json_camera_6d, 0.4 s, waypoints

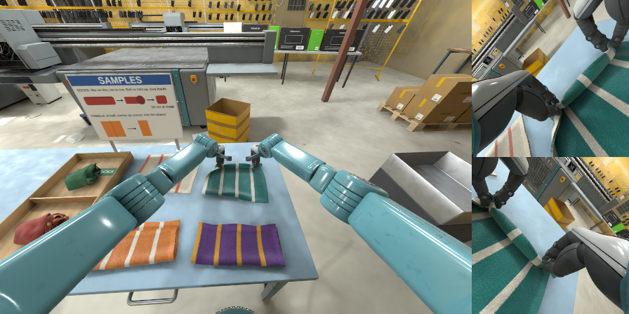R 93 30 763, -1 72 70, -18 -69 71, 0, tips 10 37 124, 21 51 125, 3 53 127. L -74 29 763, 1 72 70, -17 69 -71, 1, tips 15 -34 125, 22 -50 126, 5 -50 126. Base. Head 0 42. Camera 1383, 0 -74 -67
{"right": {"position": [0.093, 0.030, 0.763], "rotation": [-0.984, 0.120, -0.134, -0.179, -0.686, 0.706], "gripper": 0.000, "thumb": [0.010, 0.037, 0.124], "index": [0.021, 0.051, 0.125], "middle": [0.003, 0.053, 0.127]}, "left": {"position": [-0.074, 0.029, 0.763], "rotation": [0.986, 0.110, -0.125, -0.166, 0.688, -0.707], "gripper": 0.001, "thumb": [0.015, -0.034, 0.125], "index": [0.022, -0.050, 0.126], "middle": [0.005, -0.050, 0.126]}, "base": [0.000, 0.000, 0.000], "head": [-0.001, 0.735]}

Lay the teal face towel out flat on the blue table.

{"right": {"position": [0.094, 0.020, 0.774], "rotation": [-0.984, 0.119, -0.134, -0.178, -0.753, 0.634], "gripper": 0.000, "thumb": [0.020, 0.075, 0.105], "index": [0.019, 0.031, 0.114], "middle": [0.005, 0.037, 0.118]}, "left": {"position": [-0.074, 0.021, 0.774], "rotation": [0.985, 0.114, -0.130, -0.172, 0.751, -0.638], "gripper": 0.000, "thumb": [0.020, -0.073, 0.106], "index": [0.018, -0.025, 0.112], "middle": [0.005, -0.036, 0.118]}, "base": [0.000, 0.000, 0.000], "head": [0.001, 0.733]}
